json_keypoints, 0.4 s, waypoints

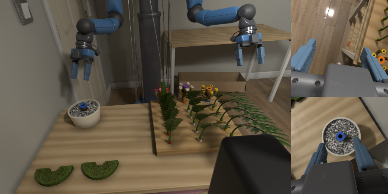R 523 -400 923, 48 -23 -85, -44 -90 -1, 56. L 555 383 929, 50 2 -87, 3 -100 0, 94. Base. Camera 1266 -165 1264, -84 6 -55, 11 99 -6
{"right": {"points": [465.4, -372.7, 1024.6, 539.2, -365.7, 922.9, 506.0, -434.0, 922.4]}, "left": {"points": [495.1, 380.9, 1033.2, 556.5, 326.2, 928.8, 552.6, 440.1, 929.1]}, "base": [0.0, 0.0, 0.000]}

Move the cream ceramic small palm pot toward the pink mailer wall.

{"right": {"points": [470.2, -374.5, 941.1, 544.0, -367.4, 839.4, 510.8, -435.8, 839.0]}, "left": {"points": [494.6, 380.6, 959.6, 556.0, 325.9, 855.3, 552.1, 439.9, 855.6]}, "base": [-0.1, 0.2, 0.000]}
